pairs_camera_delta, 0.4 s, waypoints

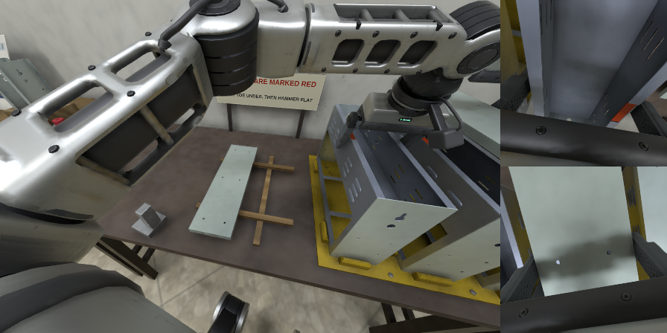R 435 -121 349, 7 48 88, 98 13 -15, 108. L 269 -48 381, 7 47 88, -98 -13 15, 110. Base. Camera 421, 0 -74 -67

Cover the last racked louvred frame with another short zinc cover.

R: position x=-7 y=+22 z=-9 grip=-10 | L: position x=-7 y=-34 z=-29 rotation rx=+0.1 ry=+0.0 rz=+0.0 grip=+1
